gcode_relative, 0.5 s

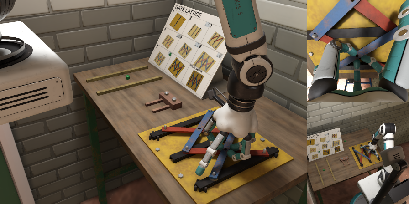R 511 -181 24, 0 10 -100, 48 -87 -9, 16, tips 0 -17 133, 112 -36 129, 11 11 132, -11 11 131, -112 -36 130. Base. Camera 40 -538 512, 48 71 -52, 83 -56 0

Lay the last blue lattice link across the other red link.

G91 G1 X0.0 Y0.0 Z0.0 A0.0 B0.0 C0.0 S22.3
M100 (thumb) 0.0 -6.8 2.2
M100 (middle) 3.1 5.9 0.7
M100 (ring) -3.3 5.9 0.9
